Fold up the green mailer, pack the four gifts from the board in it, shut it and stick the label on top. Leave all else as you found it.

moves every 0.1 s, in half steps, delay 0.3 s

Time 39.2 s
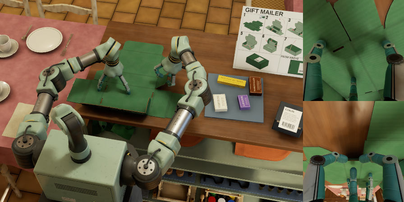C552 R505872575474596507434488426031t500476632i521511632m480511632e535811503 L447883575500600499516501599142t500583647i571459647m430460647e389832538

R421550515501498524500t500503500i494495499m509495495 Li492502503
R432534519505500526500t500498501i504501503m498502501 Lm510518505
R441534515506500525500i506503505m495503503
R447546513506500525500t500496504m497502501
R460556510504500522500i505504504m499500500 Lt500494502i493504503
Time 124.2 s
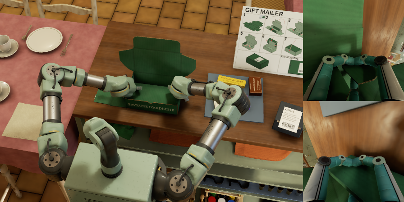C552 R526880561508580559438551440006t500491630i505500630m484507631e567801483 L466883570515577563463445575000t500508632i505499632m490496632e394810521

hold
R503506500
R503518500
R502528499
R500530500
R500542500
R500550500
R500550500m520491486
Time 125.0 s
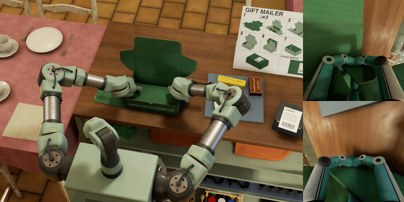C552 R526881561508580560438551441006t500490630i505500630m484507630e567802483 L466883570515577563463445575000t500508632i505499632m490496632e394810522

R500550500t500512492
hold
Rm520492487
hold
hold
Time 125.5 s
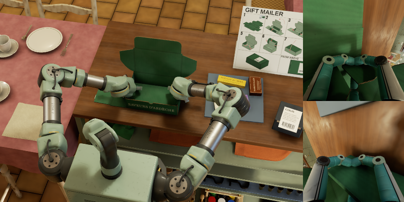C552 R526881561507581559437549440007t500489629i506499629m484505629e567803483 L466883570515576563463445575000t500508632i505499632m490496633e394811522

R503550500t500510495i486497489m517494491
R503552500t500509496i488498491m515495493
Rt500507497i490499493m514496495
R503552500t500506497i491500494m512497495
Rt500506498i492500495m511498496
Rt500505498i493501495
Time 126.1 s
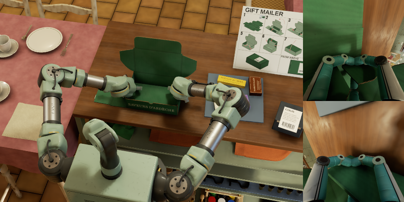C552 R526882561507581558437548440007t500488629i506498629m484505630e567804484 L466883570515576563463445575000t500508632i505499632m490496633e394811522

Ri493501496 Li481509480
Rm510499496
Rt500505499i494501497m509499497
hold
Ri494502497
